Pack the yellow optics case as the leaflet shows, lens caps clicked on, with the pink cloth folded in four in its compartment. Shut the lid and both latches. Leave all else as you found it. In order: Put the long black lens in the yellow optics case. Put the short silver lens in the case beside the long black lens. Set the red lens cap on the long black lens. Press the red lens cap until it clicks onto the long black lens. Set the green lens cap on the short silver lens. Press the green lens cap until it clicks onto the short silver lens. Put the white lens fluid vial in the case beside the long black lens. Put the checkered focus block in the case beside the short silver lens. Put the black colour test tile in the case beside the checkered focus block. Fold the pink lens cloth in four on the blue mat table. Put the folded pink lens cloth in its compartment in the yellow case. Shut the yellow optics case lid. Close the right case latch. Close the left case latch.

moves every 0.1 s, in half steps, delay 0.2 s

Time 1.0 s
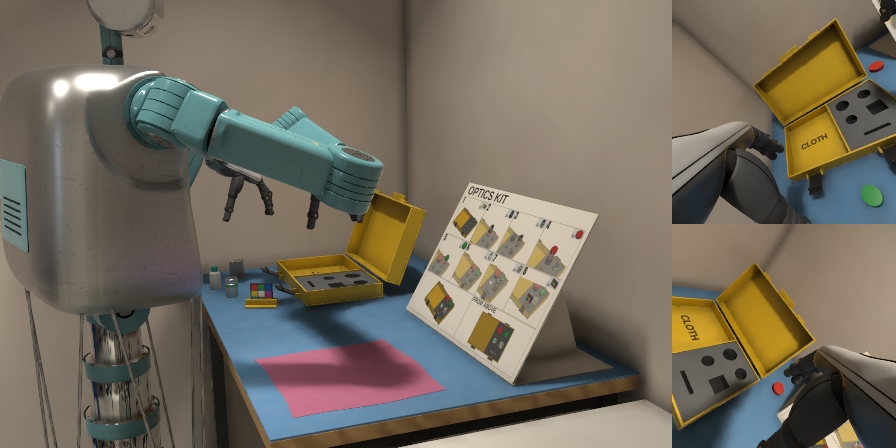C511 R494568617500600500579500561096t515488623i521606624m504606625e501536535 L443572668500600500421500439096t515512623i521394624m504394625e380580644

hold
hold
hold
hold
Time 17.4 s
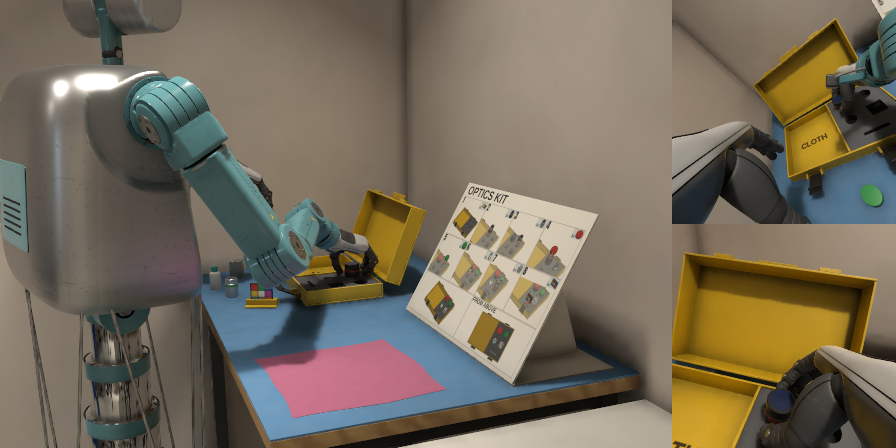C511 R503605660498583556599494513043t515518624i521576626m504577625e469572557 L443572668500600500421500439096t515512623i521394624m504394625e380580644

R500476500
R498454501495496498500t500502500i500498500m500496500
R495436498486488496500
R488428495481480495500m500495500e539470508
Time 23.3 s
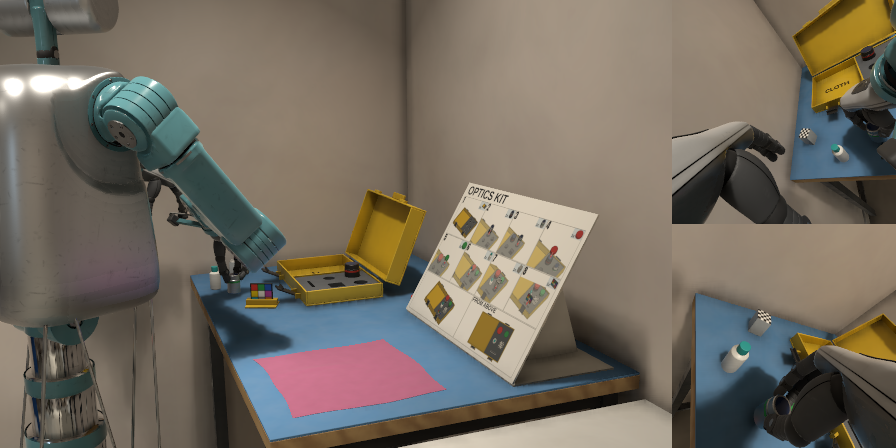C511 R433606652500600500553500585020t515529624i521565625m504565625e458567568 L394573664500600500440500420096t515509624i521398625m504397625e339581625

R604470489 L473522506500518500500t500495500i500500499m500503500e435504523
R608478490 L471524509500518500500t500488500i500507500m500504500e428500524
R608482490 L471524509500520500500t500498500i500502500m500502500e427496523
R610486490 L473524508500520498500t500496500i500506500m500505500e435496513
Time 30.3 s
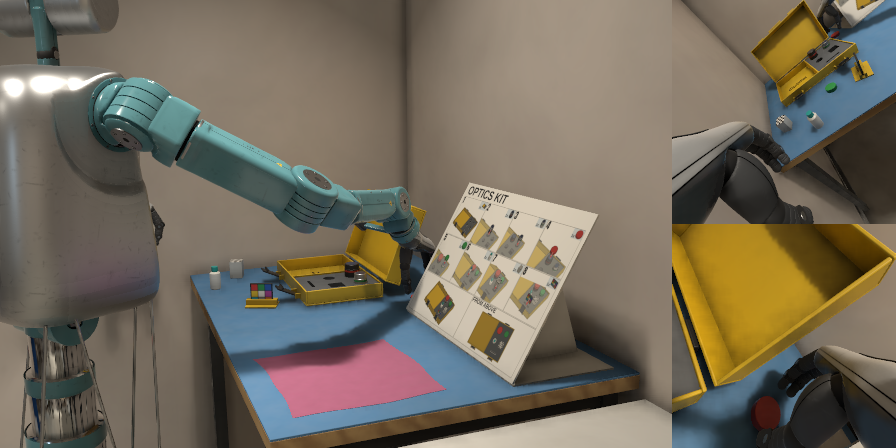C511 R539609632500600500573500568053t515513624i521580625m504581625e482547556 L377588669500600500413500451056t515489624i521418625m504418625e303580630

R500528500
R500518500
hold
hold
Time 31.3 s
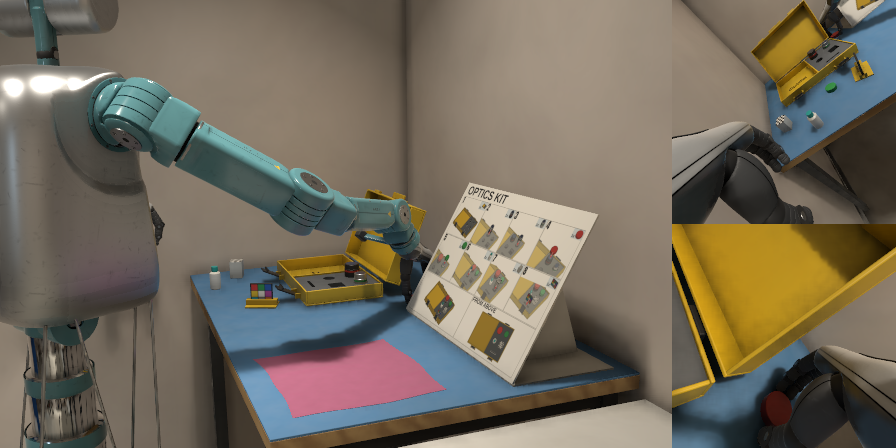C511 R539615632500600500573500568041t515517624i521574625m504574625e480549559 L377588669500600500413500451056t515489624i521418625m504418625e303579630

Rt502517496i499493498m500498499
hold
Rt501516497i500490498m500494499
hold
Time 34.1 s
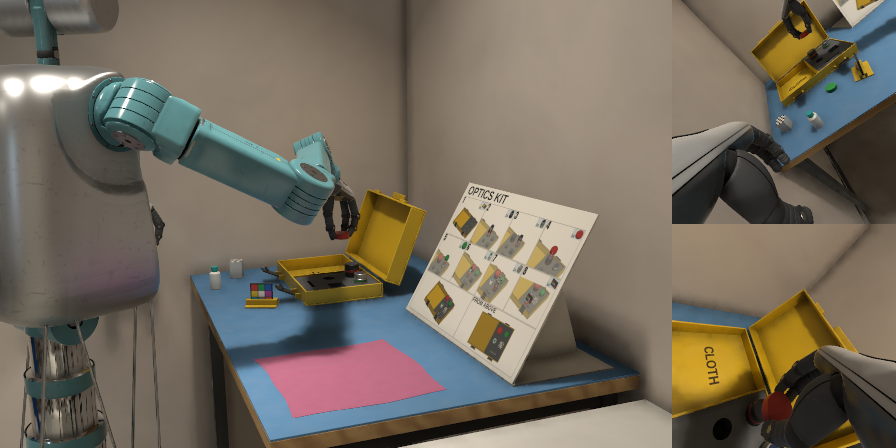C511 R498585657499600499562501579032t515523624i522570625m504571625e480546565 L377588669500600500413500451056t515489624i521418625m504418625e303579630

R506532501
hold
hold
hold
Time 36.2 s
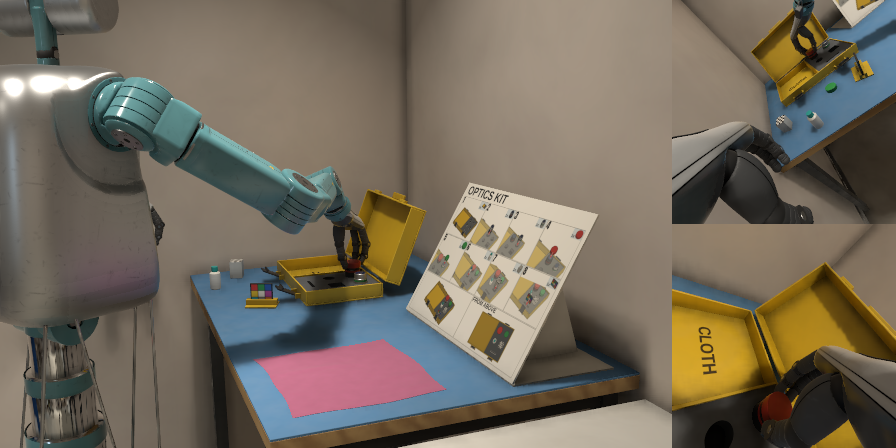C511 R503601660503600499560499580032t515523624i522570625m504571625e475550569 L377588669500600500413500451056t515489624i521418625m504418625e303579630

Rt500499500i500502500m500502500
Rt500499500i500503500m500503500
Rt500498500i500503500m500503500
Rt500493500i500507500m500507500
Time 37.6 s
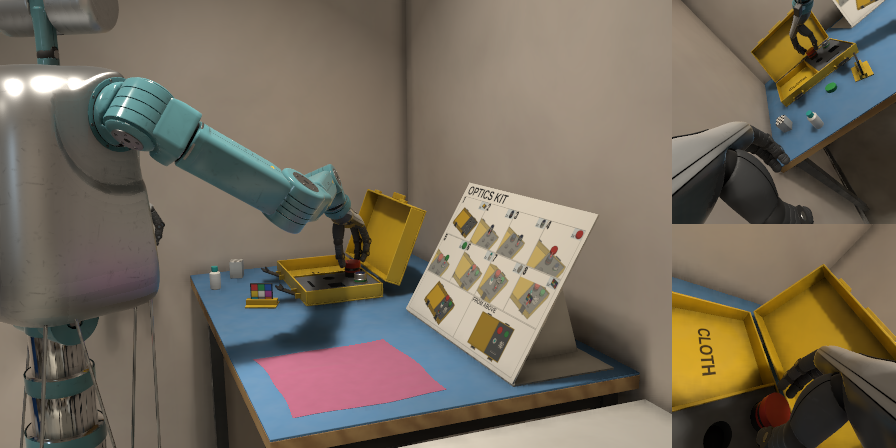C511 R503599660503600499560499580050t515514624i521579625m504579625e476549568 L377588669500600500413500451056t515489624i521418625m504418625e303579630

R482518475
R491530488
R497534495
R497538495
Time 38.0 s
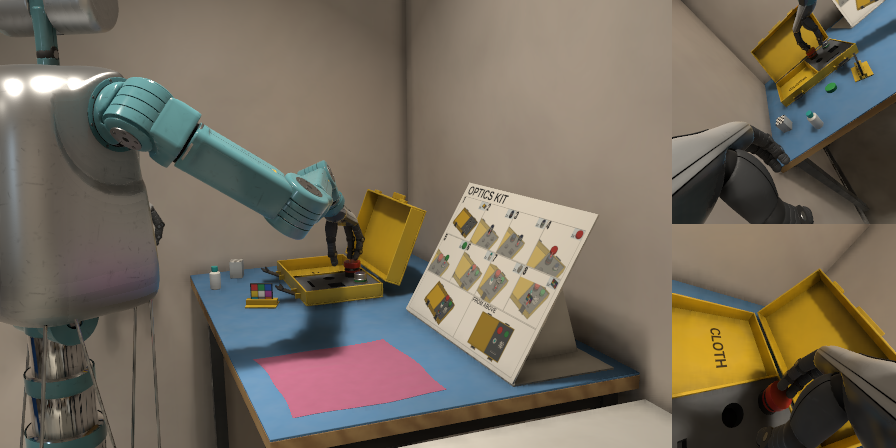C511 R498597654501600500560499580050t515514624i521579625m504579625e477551561 L377588669500600500413500451056t515489624i521418625m504418625e303579630

hold
Ri501501501m501502502
hold
Ri501502501
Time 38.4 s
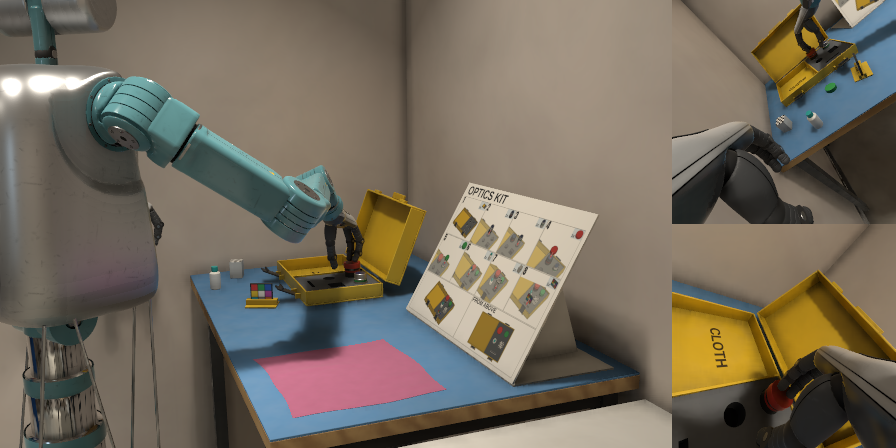C511 R498598654502600504560496580049t515514624i521578625m504578624e477552560 L376588669500600500413501451056t515489624i521418625m504418625e303579630

R497524495e501494506
R497506497m500503502 L503500503
R477494499491498506500t500503500i500498501m500500501
R439488501495496503500t500508499i500494500m500497500
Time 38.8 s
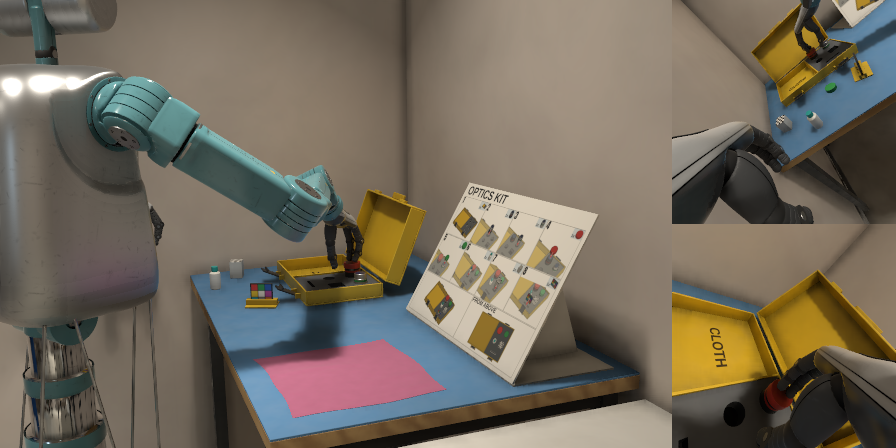C511 R498598654502600503561496579050t515514624i521579625m504579625e477552560 L376588669500600500413501451056t515489624i521418625m504418625e303579630

R405490505498494502500t501514498i499490499m500494499
R392500504498494502500t500499500i500501500m500499500
R390514502498494500500i500504500m500501500
R390522502500494500500
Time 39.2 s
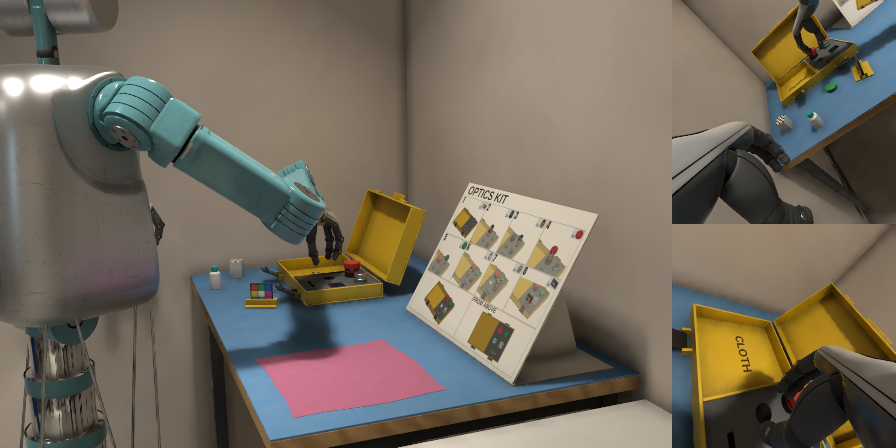C511 R483597654500600501558499581035t516524623i521572625m504576625e476553560 L377588669500600500413500451056t515489624i521418625m504418625e303579630

R394528501500494500500
R396532503e465528518
R415536503498496500500
R445538502
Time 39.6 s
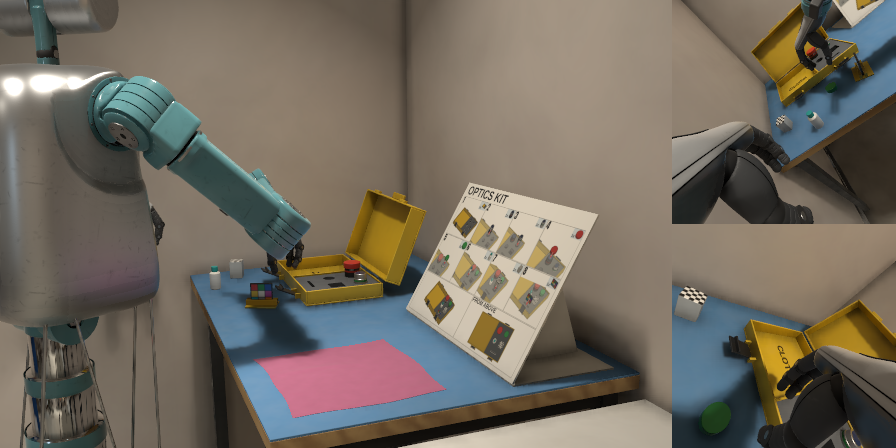C511 R460602654501600500555499584046t515516624i521578625m504578625e469560563 L377588669500600500413500451056t515489624i521418625m504418625e303579630

R471530500500498502500
hold
hold
hold
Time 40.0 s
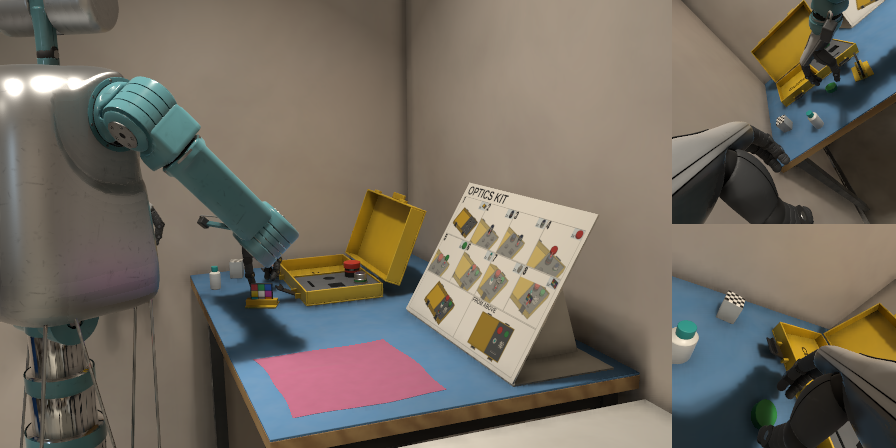C511 R449608654500600500553500585046t515516624i521578625m504578625e463564565 L377588669500600500413500451056t515489624i521418625m504418625e303579630

R500512502
R500526502
R500532500
R500528500
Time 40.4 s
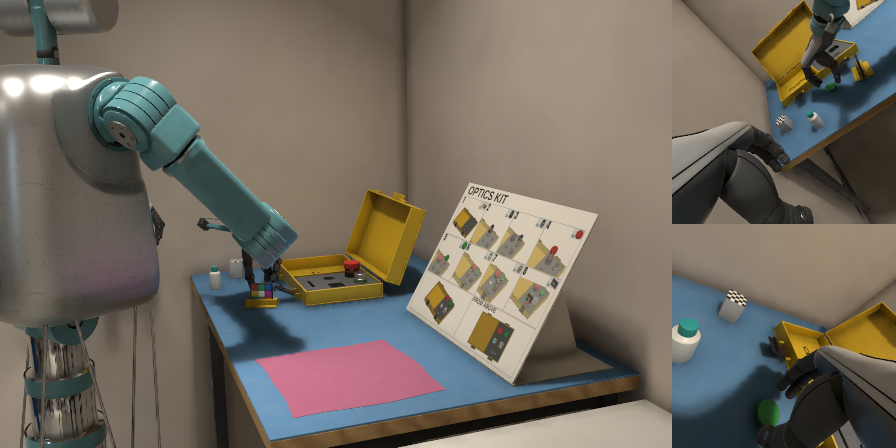C511 R449610655500600500553500585046t515516624i521578625m504578625e463564565 L377588669500600500413500451056t515489624i521418625m504418625e303579630

R500518498
hold
hold
R502502500t500504500i500497500m500497500
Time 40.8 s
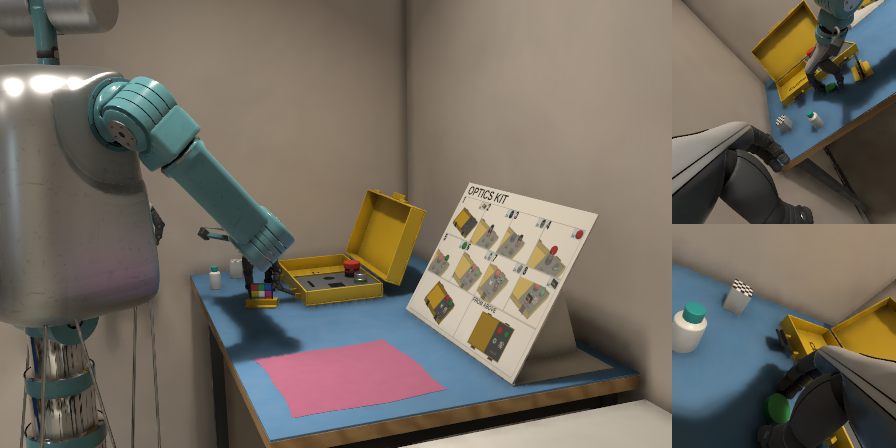C511 R449615655500600500553500585046t515516624i521578625m504578625e461566564 L377588669500600500413500451056t515489624i521418625m504418625e303579630

Rt500509500i500491500m500492500
Rt500513500i500488500m500488500
Rt500507500i500491500m500492500
Rt500506499i500495499m500498499
Rt501511497i500494498m500498498
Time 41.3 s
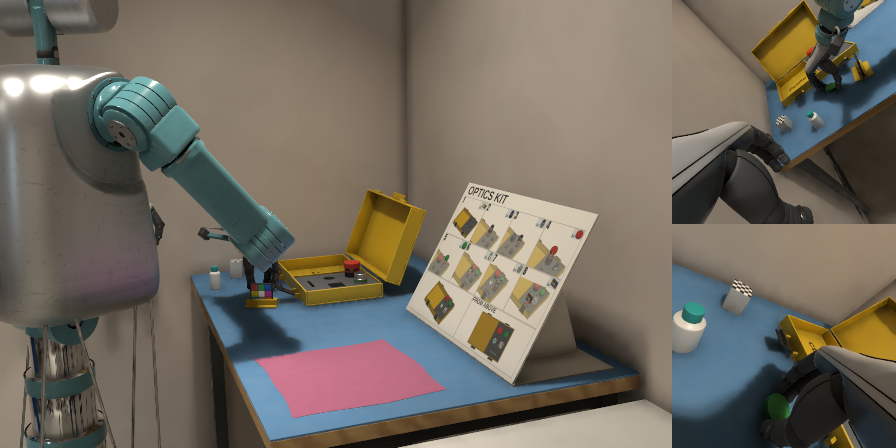C511 R449614655500600500553500585030t515525625i521571626m504569625e462566564 L377588669500600500413500451056t515489624i521418625m504418625e303579630

Rt501516495i499491497m500496498
R500502500t501515496
Ri499490498m500495499
hold
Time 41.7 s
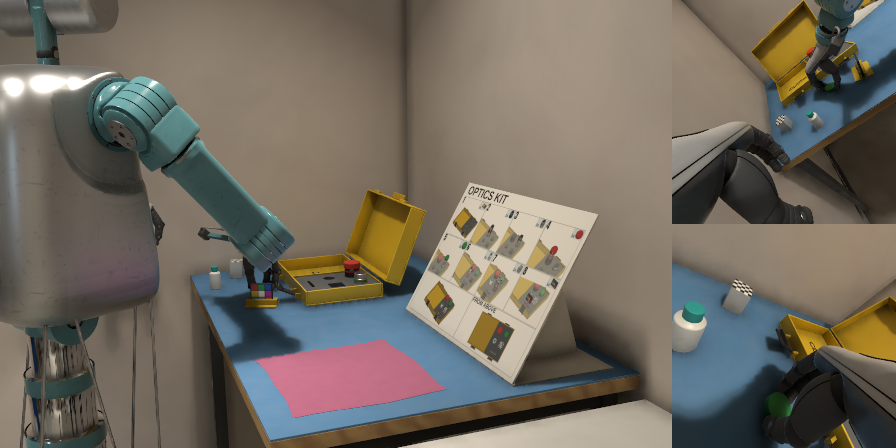C511 R449615655500600500553500585027t516527624i521569625m504569625e462566564 L377588669500600500413500451056t515489624i521418625m504418625e303579630

hold
R504482499
R514462497
R536440496
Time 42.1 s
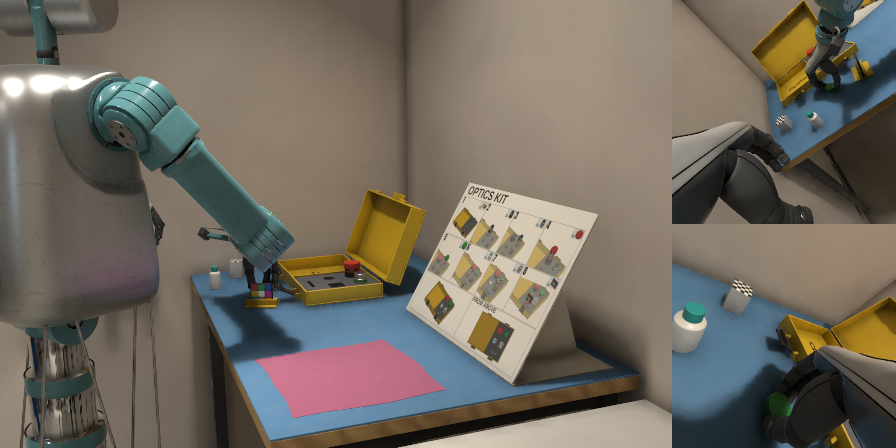C511 R449614654500600500553500585026t515527624i521569625m504569625e462566564 L377588669500600500413500451056t515489624i521418625m504418625e303579630

R559432491
R583438487e551460480
R597454484e551458472
R603466483
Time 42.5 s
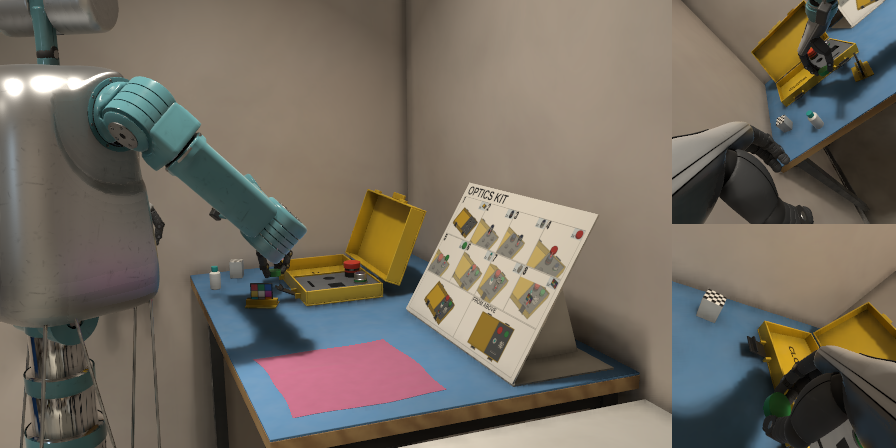C511 R459602653500600500553500585026t515527624i521569625m504569625e467562563 L377588669500600500413500451056t515489624i521418625m504418625e303579630

R605474483
R609484482
R609492482
R606504480
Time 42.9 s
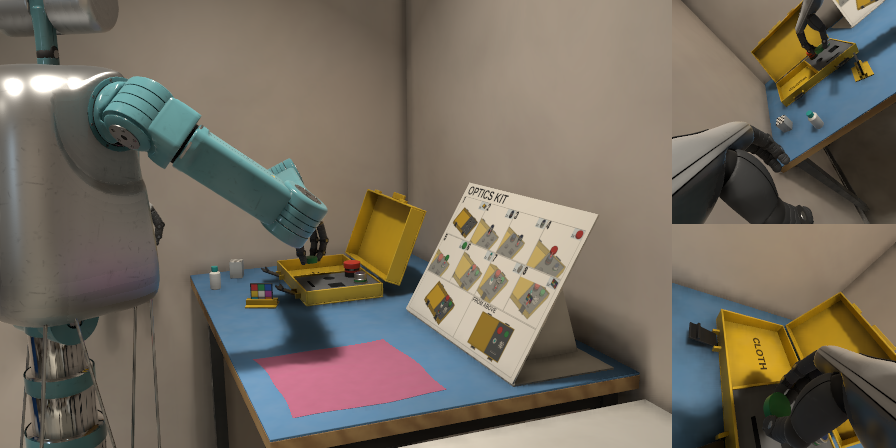C511 R481595649500600500553500585026t515527624i521569625m504569625e477554557 L377588669500600500413500451056t515489624i521418625m504418625e303579630

R600512482
R575520487
R545524492
R520516498
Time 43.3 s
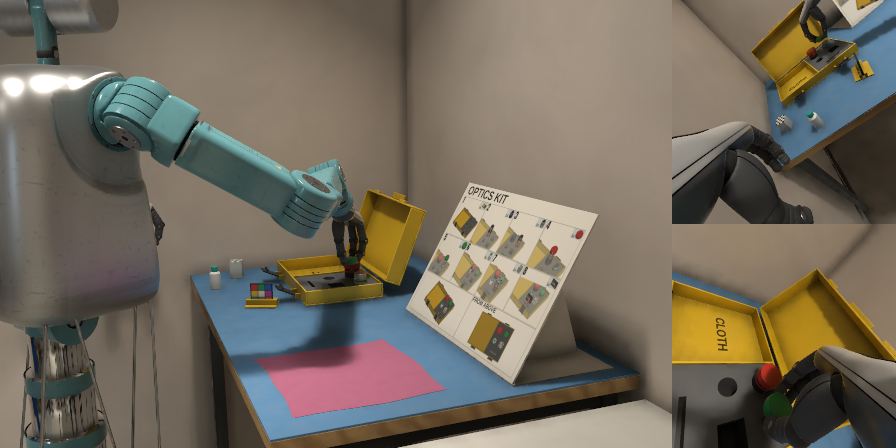C511 R504596646500600500553500585026t515527624i521569625m504569625e481549553 L377588669500600500413500451056t515489624i521418625m504418625e303579630

hold
R498502500
hold
hold
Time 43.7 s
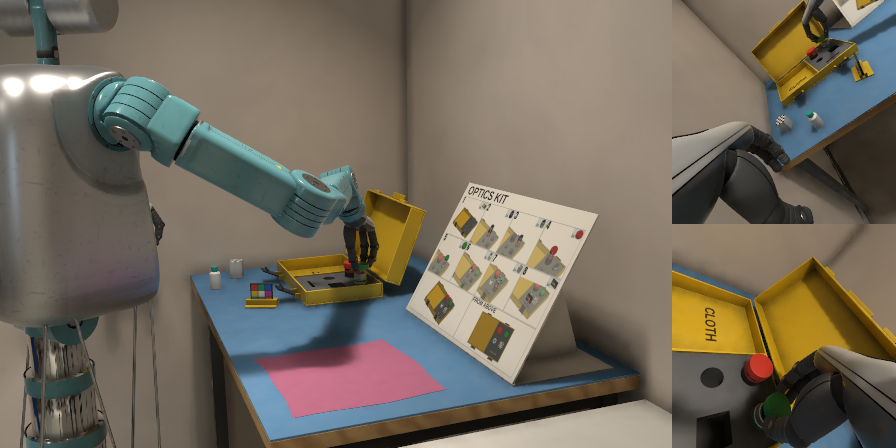C511 R508599645500600500553500585026t515527624i521569625m504569625e481549553 L377588669500600500413500451056t515489624i521418625m504418625e303579630

R500500500t500513497
R500504500
R498510498
R497518497
R498520498
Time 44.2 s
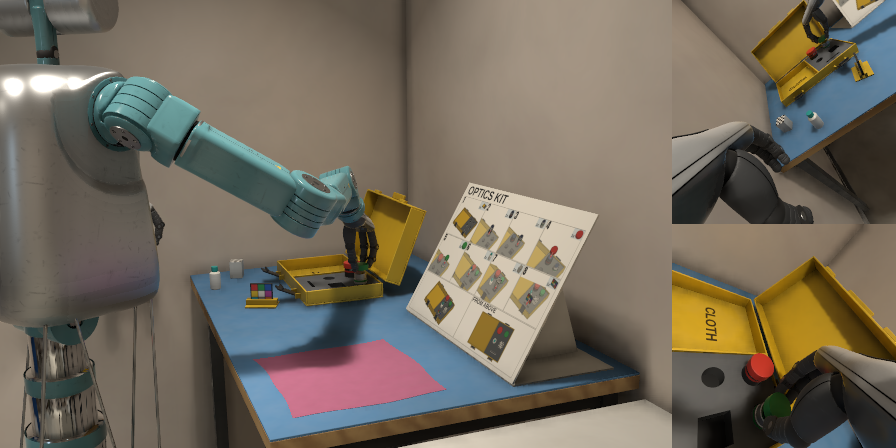C511 R507599645500600500553500585026t515527624i521569625m504569625e481549553 L377588669500600500413500451056t515489624i521418625m504418625e303579630

R500516500
hold
hold
hold
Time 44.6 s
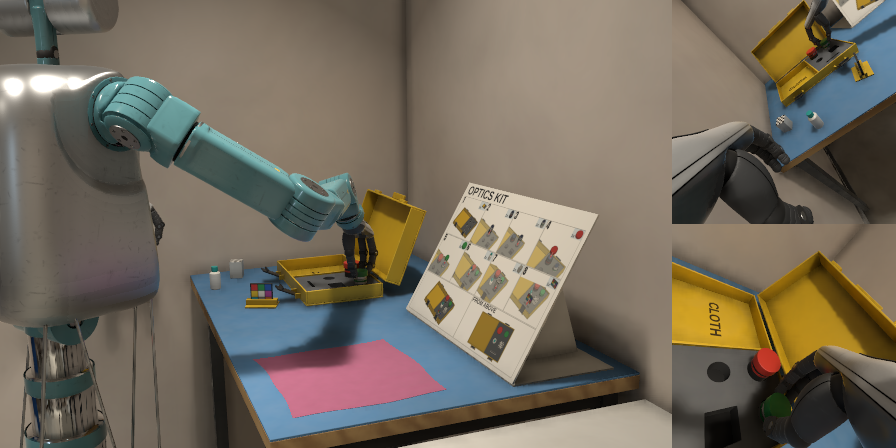C511 R507603645500600500553500585026t515527624i521569625m504569625e480550553 L377588669500600500413500451056t515489624i521418625m504418625e303579630

Rt500507498i500496499m500498499
Rt500499500i500499500m500499500
Ri500501500m500501500
Rt500499500i500502500m500502500
Rt500499500i500502500m500503500
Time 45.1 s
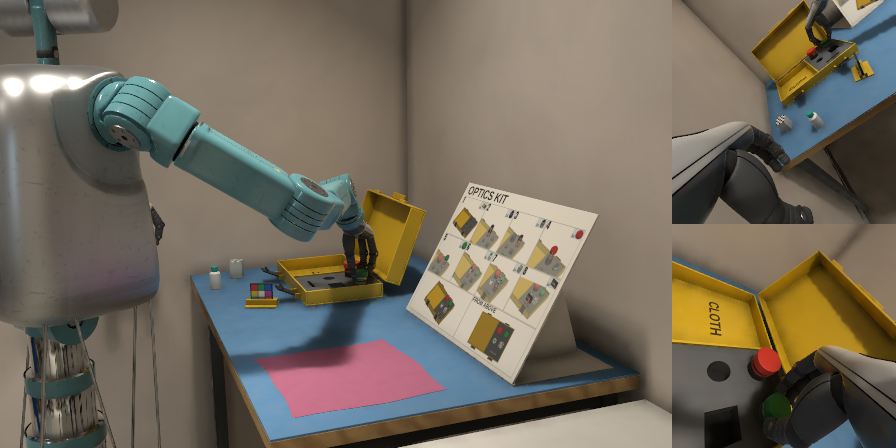C511 R507603645500600500553500585028t515526624i521569625m504569625e480550553 L377588669500600500413500451056t515489624i521418625m504418625e303579630

Rt500498500i500503500m500503500
Rt500493500i500506500m500506500
Ri500505500m500504500
Ri500503500
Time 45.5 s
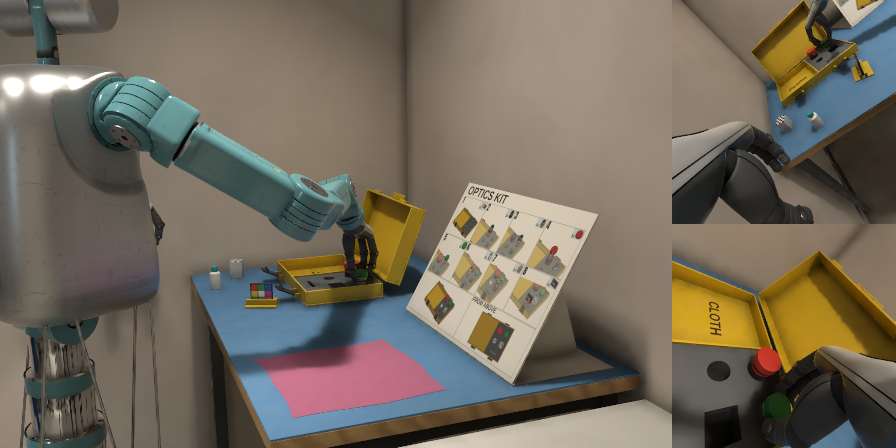C511 R507603645500600500553500585033t515524624i521572625m504572625e480550553 L377588669500600500413500451056t515489624i521418625m504418625e303579630

hold
R500492500
R500476500t501499500
R493472489
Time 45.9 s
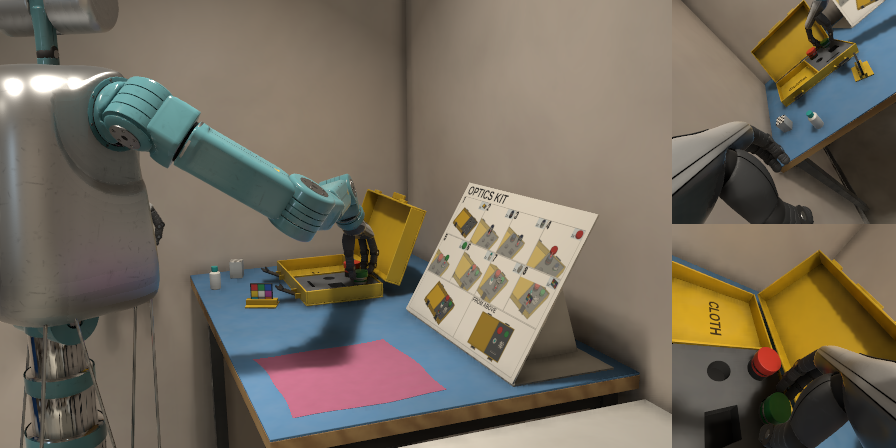C511 R507603645500600500553500585043t514518624i521576625m504576625e480550553 L377588669500600500413500451056t515489624i521418625m504418625e303579630

R479480472e512490464
R476498466
R485518477
R494530491
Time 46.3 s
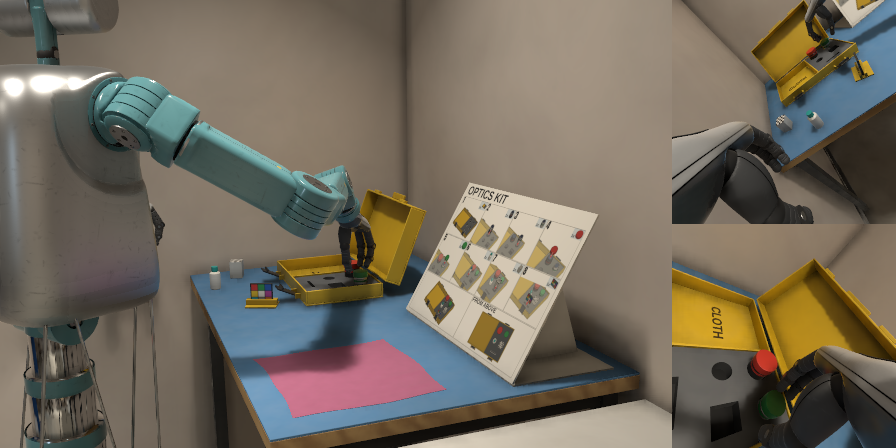C511 R504598641500600500553500585043t515518624i521576625m504576625e482549549 L377588669500600500413500451056t515489624i521418625m504418625e303579630

R497534497
R497538495m501502501
R496536493
Ri500502501
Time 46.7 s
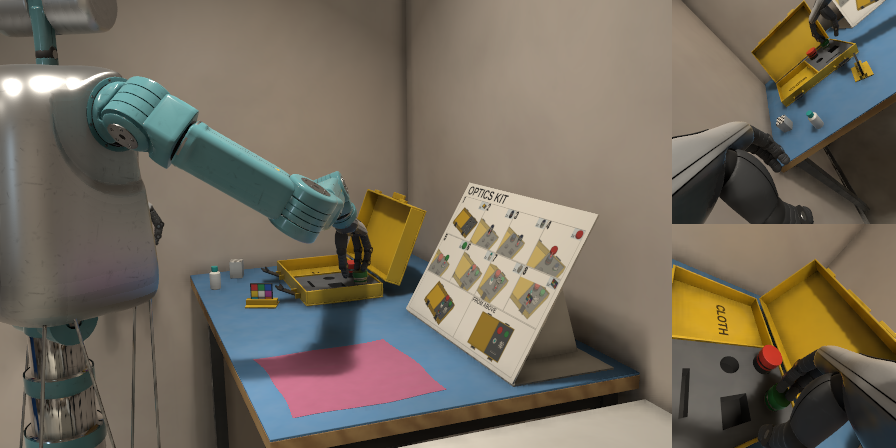C511 R503600640501600503553497585042t515518624i521575625m504574624e482550545 L376588669500600500413501451056t515489624i521418625m504418625e303579630

Ri500503501m501504502
Rm501504503
R499524494m501505503
R499504496i500503501
R479490507493498504500t500501500i500500501m500502501
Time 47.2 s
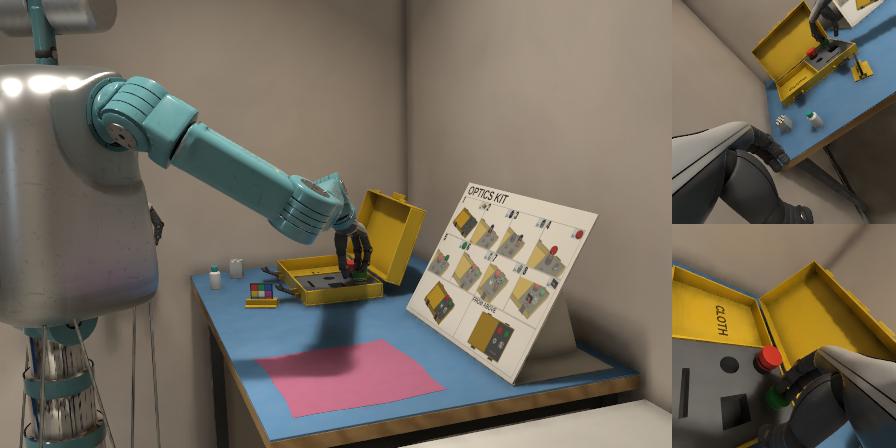C511 R503600640502600504553496584042t515517624i521575625m504574624e482550545 L376588669500600500413501451056t515489624i521418625m504418625e303579630

R442480523495494503500t500507500i499495500m500498500
R409476535498492500500t501512498i499491498m500495498
R396484538498490500500t501516497i500489497m500493498
R396494538498490500500t500497500i500502500m500499500
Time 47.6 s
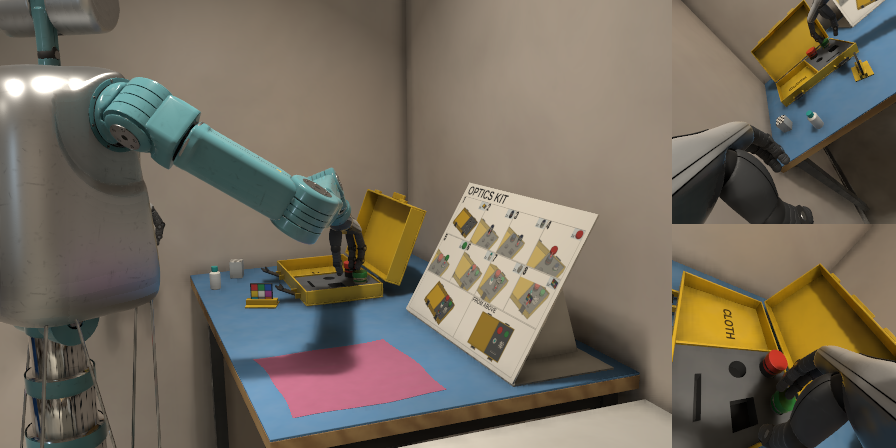C511 R500599640500600501552499585044t515518624i521577626m504577626e481550547 L377588670500600500413500451056t515489624i521418625m504418625e303579630

R396496540500490500500t499492502
R394496538500490502500t499490502e474516547
R394498538500490502500e471514552
R396500538500490500500
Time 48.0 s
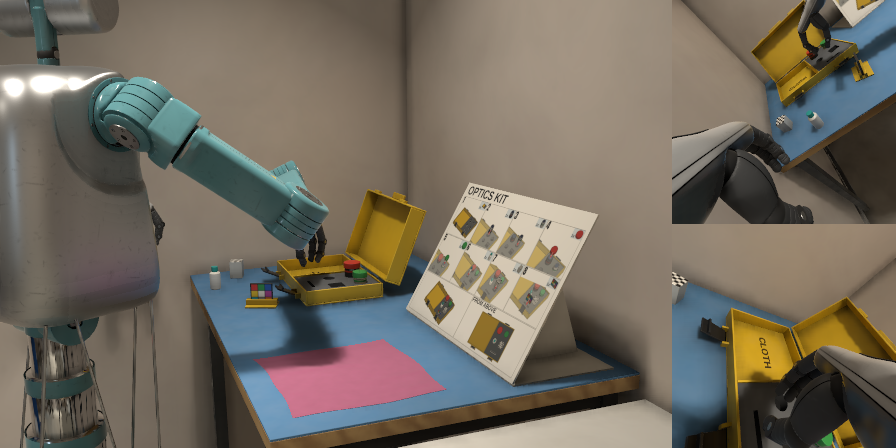C511 R475596649501600500546500589033t516524624i521572625m504573625e477555556 L377588670500600500413500451056t515489624i521418625m504418625e303579630

R396500538500490500500
R394500538500490500500
R394502538500490500500
R396502538500490500500
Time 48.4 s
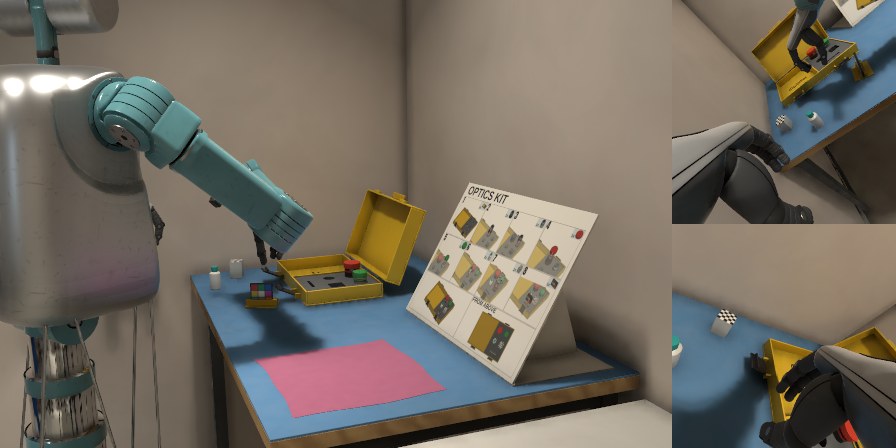C511 R452596657500600500539500592038t515520624i521574625m504573625e469558567 L377588669500600500413500451056t515489624i521418625m504418625e303579630

R398504537500492500500e447504557
R411506532500492500500
R436506525
R462506515500496502500
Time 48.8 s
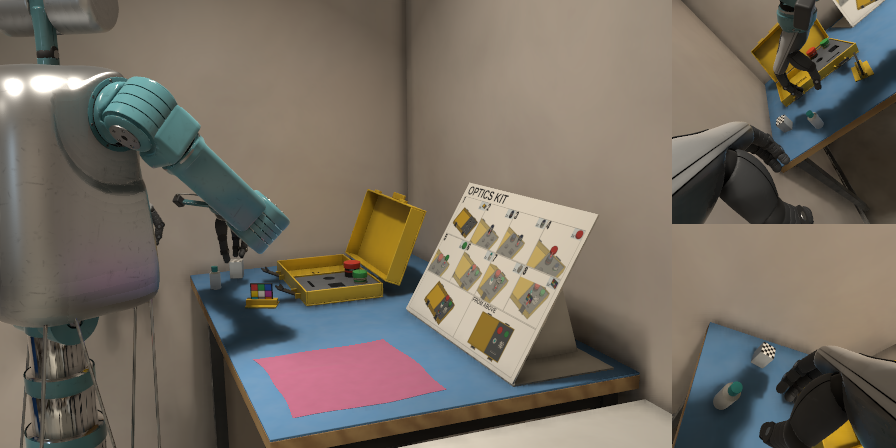C511 R429596665500600500532500595038t515520624i521574625m504573625e457561579 L377588669500600500413500451056t515489624i521418625m504418625e303579630

R485504505
hold
hold
R500510500
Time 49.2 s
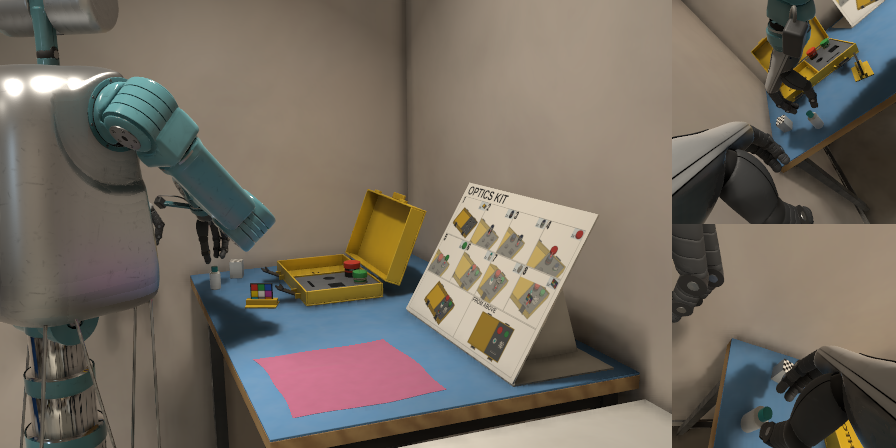C511 R420597669500600500529500596038t515520624i521574625m504573625e451561584 L377588669500600500413500451056t515489624i521418625m504418625e303579630

R498522500
R498536500
R500542500
R500538498
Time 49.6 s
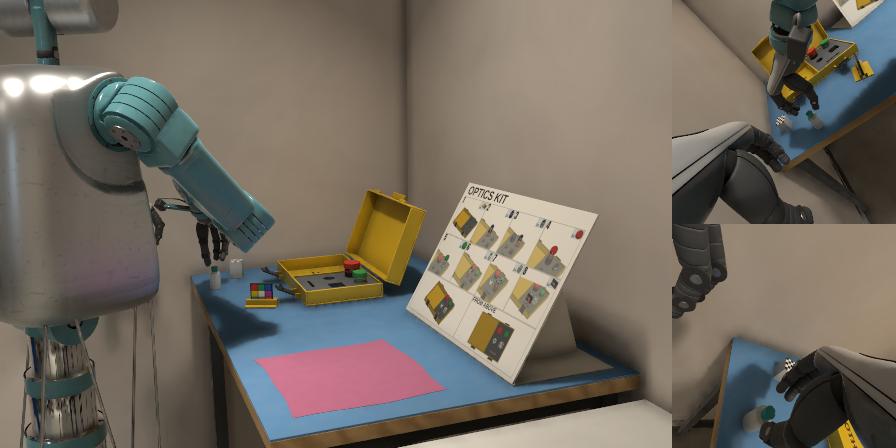C511 R420600669500600500529500596038t515520624i521574625m504573625e451562584 L377588669500600500413500451056t515489624i521418625m504418625e303579630

R500528500
R500516500
hold
hold
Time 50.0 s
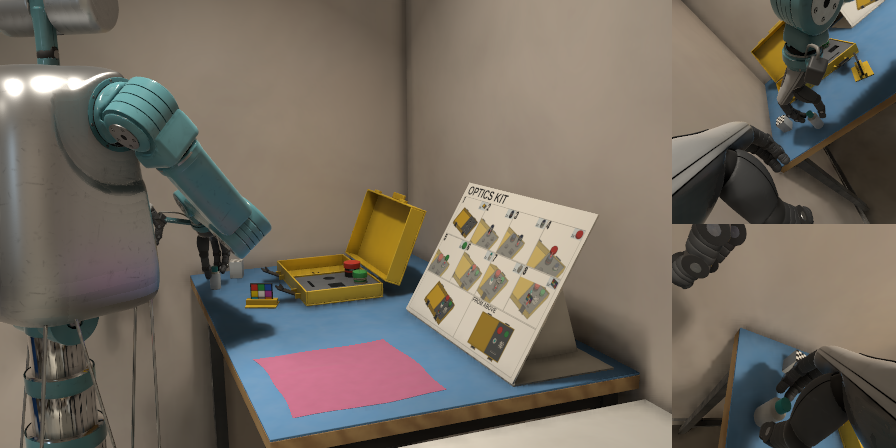C511 R420607669500600500529500596038t515520624i521574625m504573625e449564582 L377588669500600500413500451056t515489624i521418625m504418625e303579630

Rt500503500i500498500m500498500
Rt500509500i500492500m500492500
Rt500512500i500488500m500488500
Rt500510500i500489500m500489500
Rt500503499i500498499m500499499
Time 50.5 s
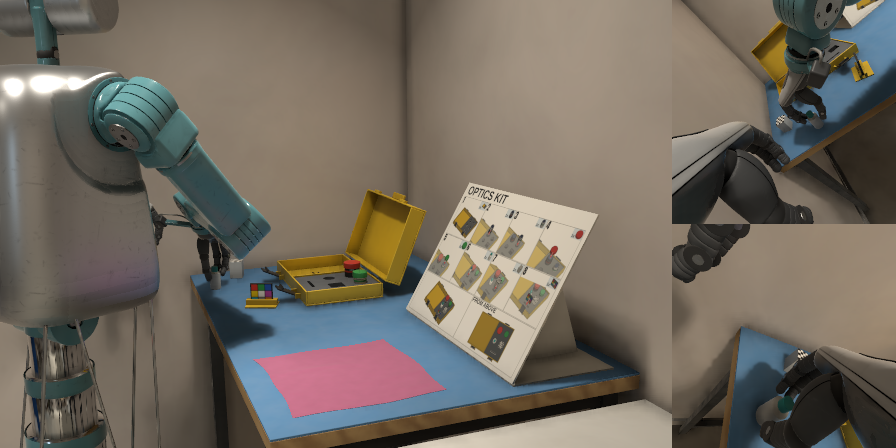C511 R420608669500600500529500596033t515523624i521572625m504571625e449564582 L377588669500600500413500451056t515489624i521418625m504418625e303579630

Rt501508498i500497499m500500499
Rt501513496i500494498m500498498
hold
Rt500507498i500494498m500496499
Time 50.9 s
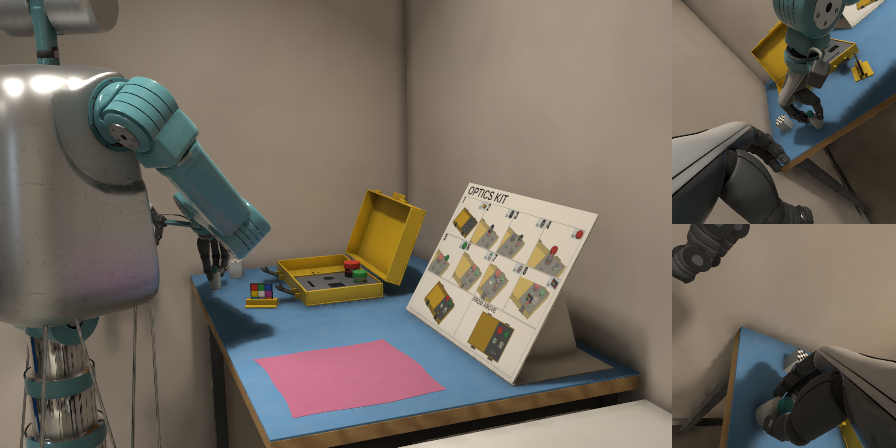C511 R420608669500600500529500596021t515529624i521565625m504565625e449564582 L377588669500600500413500451056t515489624i521418625m504418625e303579630

hold
hold
R512488497
R528474496
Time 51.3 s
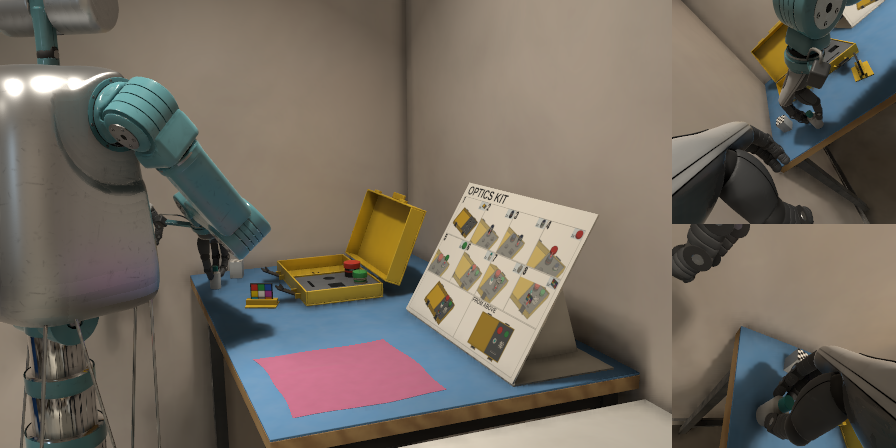C511 R420608669500600500529500596019t515530624i521564625m504565625e449564582 L377588669500600500413500451056t515489624i521418625m504418625e303579630

R553466490e542482486
R577466485e556478475
R592470481e558478468
R596474480
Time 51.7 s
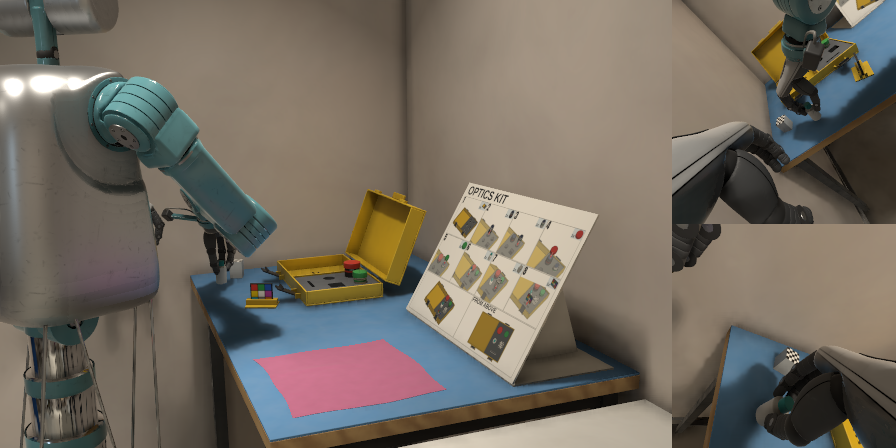C511 R426603668500600500529500596019t515530624i521564625m504564625e454562580 L377588670500600500413500451056t515489624i521418625m504418625e303579630

R598478480
R600480480
R600484482
R600486482
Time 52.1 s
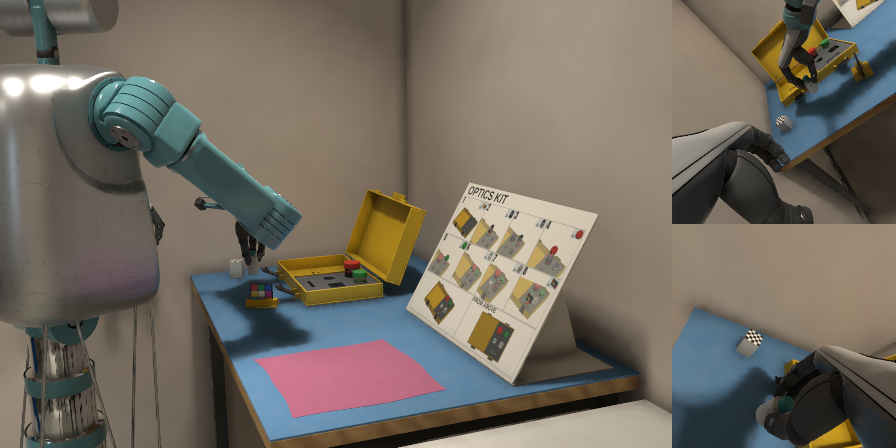C511 R446598664500600500529500596019t515530624i521564625m504564625e466558573 L377588669500600500413500451056t515489624i521418625m504418625e303579630

R600490480t501509498
R600494480
R598500480e531474473
R592506481t501510498i499494499
